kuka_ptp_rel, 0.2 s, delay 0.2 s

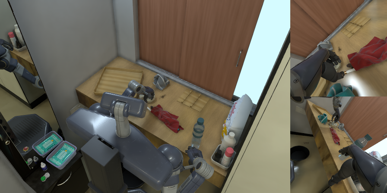R joints -51 -25 93 136 77 -100 -41, 293 -231 932, 15 15 -98, 71 67 21, 96, tips 15 -12 123, 21 105 125, 4 106 125, -13 107 122, -28 104 102. L joints 38 39 -38 93 25 -85 4, 566 254 900, 1 0 -100, -100 9 -1, 32, tips 15 -23 124, 21 -70 125, 4 -70 125, -13 -71 122, -27 -73 109. Torso joints 550. Base. Camera -453 -498 2235, 55 43 -72, 60 -80 -1

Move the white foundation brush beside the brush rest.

L: PTP_REL {A1 0.99, A2 -1.07, A3 -0.01, A4 -1.69, A5 0.88, A6 2.16, A7 -3.16}
L: GRIP(22.2)
L: SET_thumb({thumb_x 0.5, thumb_y -3.6, thumb_z -0.5})
L: SET_index({index_x 0.0, index_y 1.1, index_z 0.0})
